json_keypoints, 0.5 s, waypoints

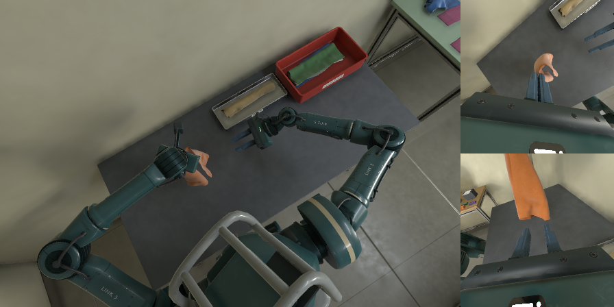R 439 -161 192, 18 90 -39, 98 -19 1, 28. L 446 20 340, 37 -8 -92, -71 -67 -23, 2. Base. Camera 124 -43 1133, 30 -8 -95, -50 -86 -9
{"right": {"points": [417.5, -269.2, 239.0, 415.0, -156.2, 192.1, 462.2, -165.2, 192.4]}, "left": {"points": [401.1, 30.1, 450.9, 438.2, 12.9, 337.6, 453.9, 27.7, 342.7]}, "base": [0.0, 0.0, 0.000]}

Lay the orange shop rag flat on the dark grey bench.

{"right": {"points": [404.8, -237.3, 221.6, 414.5, -124.4, 175.4, 460.4, -138.5, 175.4]}, "left": {"points": [396.6, 29.6, 450.9, 435.8, 13.1, 338.2, 445.5, 31.2, 340.8]}, "base": [0.0, -0.1, 0.000]}
